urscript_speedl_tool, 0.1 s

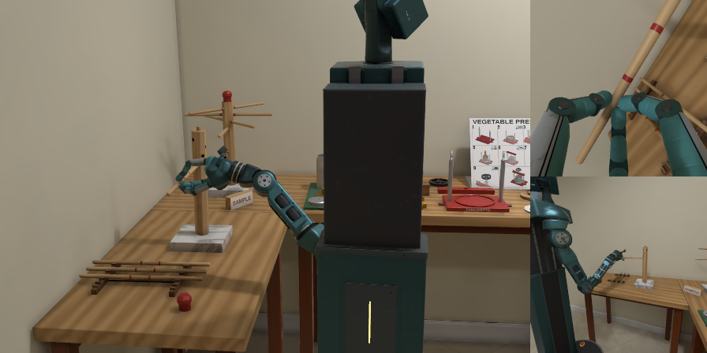R -249 509 1781, -91 34 23, 33 94 -8, 7, tips 0 -18 153, 8 4 149, -8 4 149. Base. Camera 778, -1 27 96, 100 3 0

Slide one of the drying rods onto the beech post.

speedl(in_tool([0.045, 0.000, 0.008, 0.00, 0.00, 0.00]), a=5)
rq_move(255)
set_thumb([0.000, 0.000, 0.000])
set_index([0.000, 0.000, 0.000])
set_middle([0.000, 0.000, 0.000])
set_base([0.000, 0.000, 0.00])
